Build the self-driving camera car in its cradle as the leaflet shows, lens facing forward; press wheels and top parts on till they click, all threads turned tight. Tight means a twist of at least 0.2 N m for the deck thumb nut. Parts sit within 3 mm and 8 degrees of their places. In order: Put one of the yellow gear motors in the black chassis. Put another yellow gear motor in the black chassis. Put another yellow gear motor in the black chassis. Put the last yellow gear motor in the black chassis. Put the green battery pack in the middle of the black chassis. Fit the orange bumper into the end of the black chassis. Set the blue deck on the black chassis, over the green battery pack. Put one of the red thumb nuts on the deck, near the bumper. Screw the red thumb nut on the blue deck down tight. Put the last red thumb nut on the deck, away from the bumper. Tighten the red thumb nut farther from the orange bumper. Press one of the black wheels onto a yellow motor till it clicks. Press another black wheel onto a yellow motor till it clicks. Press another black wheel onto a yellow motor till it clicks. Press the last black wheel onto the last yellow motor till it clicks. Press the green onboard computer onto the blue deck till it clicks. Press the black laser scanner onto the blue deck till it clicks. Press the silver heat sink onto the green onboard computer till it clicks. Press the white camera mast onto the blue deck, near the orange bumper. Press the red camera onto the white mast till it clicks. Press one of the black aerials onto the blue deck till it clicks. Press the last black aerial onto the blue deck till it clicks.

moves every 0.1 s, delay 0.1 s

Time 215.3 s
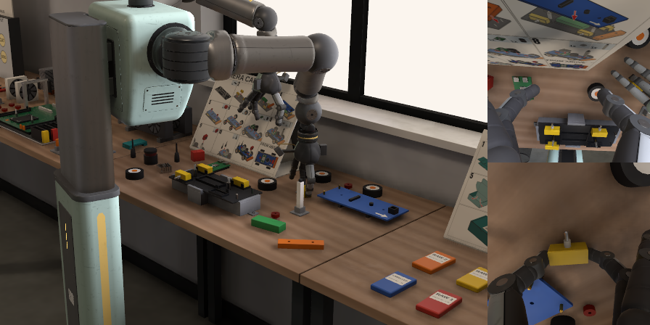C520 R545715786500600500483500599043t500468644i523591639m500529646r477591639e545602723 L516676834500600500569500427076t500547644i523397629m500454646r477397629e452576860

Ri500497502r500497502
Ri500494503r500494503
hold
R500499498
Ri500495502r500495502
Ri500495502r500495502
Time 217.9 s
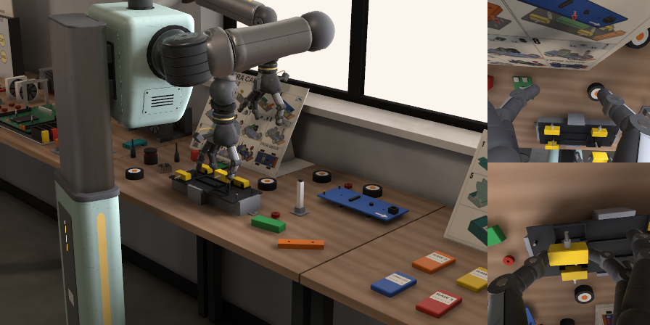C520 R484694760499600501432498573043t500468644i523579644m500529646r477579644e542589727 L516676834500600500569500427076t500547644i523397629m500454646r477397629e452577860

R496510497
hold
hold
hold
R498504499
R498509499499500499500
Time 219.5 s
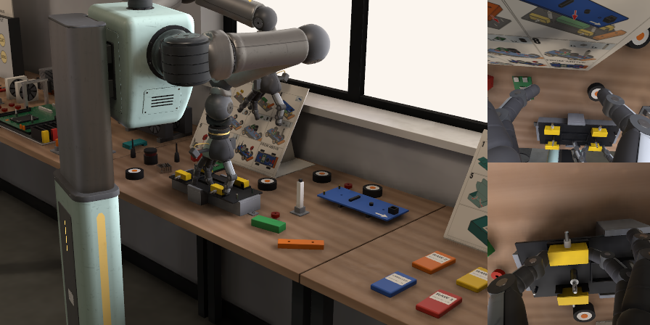C520 R482704759499600500431500573045t500468644i523579644m500530646r477579644e540598731 L516676834500600500569500427076t500547644i523397629m500454646r477397629e452577860

Rm500500499
R499498499t500499500m500500499
R499491499t500497500m500502499
R499484499t500493500i500508496m500507500r500508496
R500480499t500492500i500513493m500507500r500513493
R500480498t500495501i500514492r500514492
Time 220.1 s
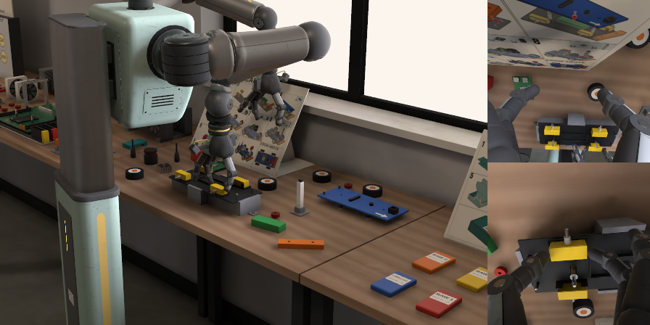C520 R482700759499600500431499573052t500464644i523580644m500534646r477580644e540595730 L516676834500600500569500427076t500547644i523397629m500454646r477397629e452577860

R500488499t500498501i500513492r500513492
Ri500511492r500511492
Ri500508494r500508494
Rm500500501
R500498498t500502500i500503497m500498501r500503497
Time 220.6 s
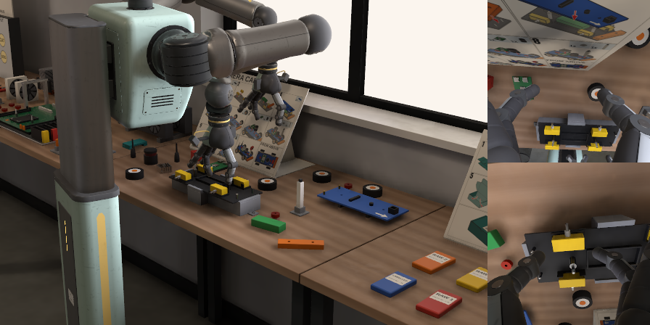C520 R482695759499600500432500573062t500459645i523599632m500539646r477599632e541592730 L516676834500600500569500427076t500547644i523397629m500454646r477397629e452577860

R503493495500495499500t500501500m500499500e502489496
R506488491500489499500t500509499i500499500m500486498r500499500
R510492486500482500500t500501500i500501499m500499500r500501499
R515498482500476501500t500501500m500498500
R517503481500474500500t500500501m500503501
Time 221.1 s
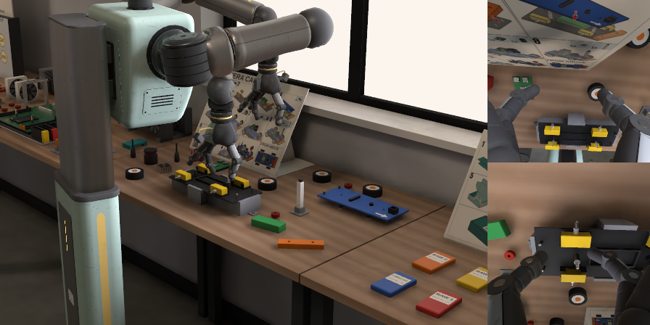C520 R485692756500600500421500561050t500464645i523601630m500532646r477601630e542587726 L516676834500600500569500427076t500547644i523397629m500454646r477397629e452577860

R517505481500473500500t500501500
R516506481500473500500
R515506481501473500500
R516506480501473500500e508498474
R517506481500473500500
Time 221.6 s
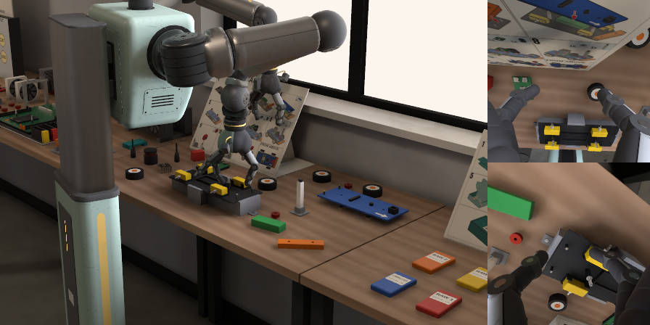C520 R494695746500600500401500514053t500464645i523603629m500535647r477603629e549587713 L516676834500600500569500427076t500547644i523397629m500454646r477397629e452577860

R517506481500473500500
R516506481500473500500
R516506481500472500500
R516505481501472500500
R516506481501473499500
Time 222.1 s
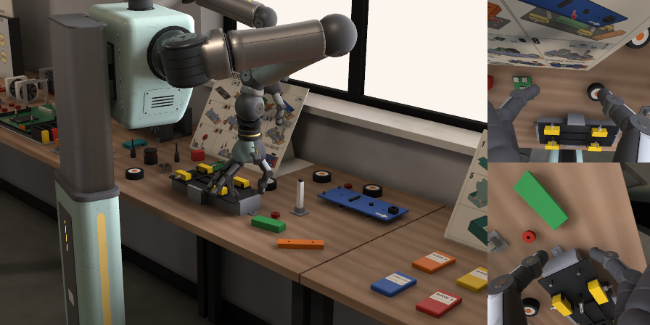C520 R504699736499600499407499463053t500464645i523603629m500535647r477603629e553587698 L516676834500600500569500427076t500547644i523397629m500454646r477397629e452577860

R516507481500473499500e504510467
R515508482500474500500e503516463
R515510483500475500500e501522463
R511513488500483499500e500521474
R505515494500491499500e500515490 Le503502499
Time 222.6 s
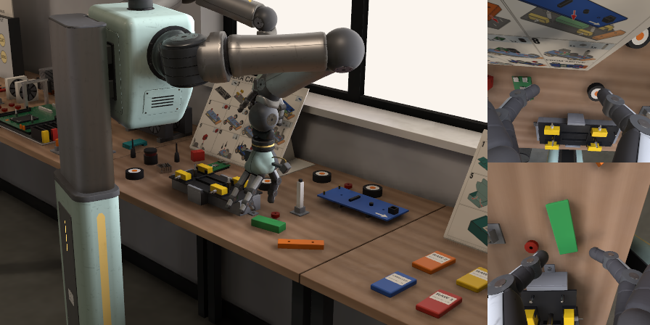C520 R513703726500600500436500423053t500464645i523603629m500535647r477603629e554594679 L516676834500600500569500427076t500547644i523397629m500454646r477397629e452578860

R501510498e500507498
Re501502501
hold
hold
hold
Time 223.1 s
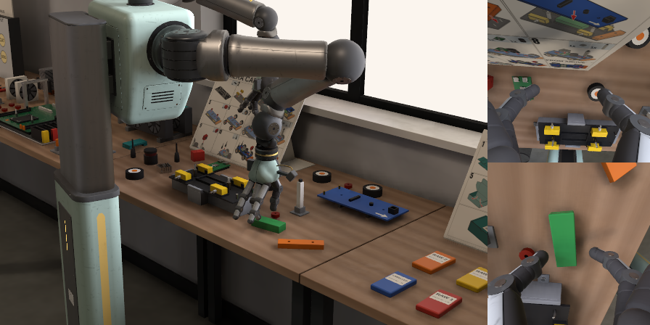C520 R515708725500600499443500418053t500464645i523603629m500535647r477603629e554598676 L516676834500600500569500427076t500547644i523397629m500454646r477397629e453577860

hold
R499499500
R498499501
hold
hold
